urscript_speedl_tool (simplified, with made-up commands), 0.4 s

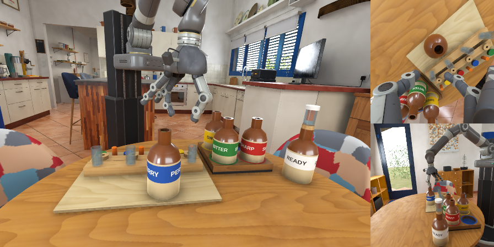R -2 102 506, -4 100 3, -84 -5 54, 58, tips 0 -42 176, 30 125 157, 0 39 178, -30 125 157. Camera 348, 1 26 97, 100 -5 0

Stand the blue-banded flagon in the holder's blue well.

speedl(in_tool([0.132, 0.039, 0.011, 0.00, 0.00, 0.00]), a=5)
rq_move(158)
set_thumb([0.000, 0.000, 0.000])
set_index([0.000, 0.000, 0.000])
set_middle([0.000, 0.000, 0.000])
set_ring([0.000, 0.000, 0.000])
